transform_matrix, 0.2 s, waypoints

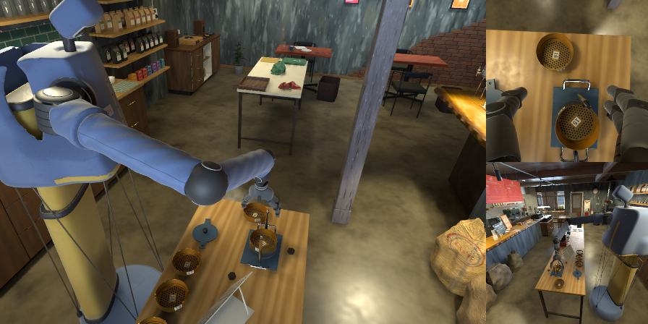R 787 -85 172, 8 28 -96, 95 -32 -1, 144, tips 0 -84 177, 15 82 178, -15 82 179. Base. Camera 585 -1206 1146, 8 84 -53, 100 -8 3
matrix: 0.308 0.948 0.085 0.787 0.907 -0.320 0.276 -0.085 0.288 -0.008 -0.958 0.172; gripper: 0.144; thumb: 0.000 -0.084 0.177; index: 0.015 0.082 0.178; middle: -0.015 0.082 0.179
base: 0.000 0.000 0.000

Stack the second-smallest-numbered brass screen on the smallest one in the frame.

matrix: 0.279 0.957 0.082 0.785 0.907 -0.291 0.303 -0.035 0.314 -0.011 -0.949 0.163; index: 0.015 0.082 0.179; middle: -0.015 0.082 0.178
